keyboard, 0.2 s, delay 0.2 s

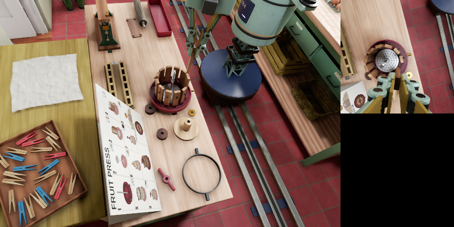R 133 501 532, -2 100 1, 99 2 -15, 9. Camera 816, 9 87 49, 99 -11 0

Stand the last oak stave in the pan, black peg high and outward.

> d1 f45 e2 x9
